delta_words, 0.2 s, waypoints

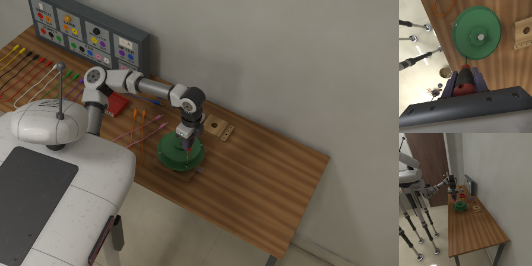R 71 1346 1027, 0 100 -1, 54 0 84, 33. Base. Camera 1569, 6 78 62, 100 -8 0

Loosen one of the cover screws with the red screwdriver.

R left 1 away 3 cw 57 close 32 B500500500
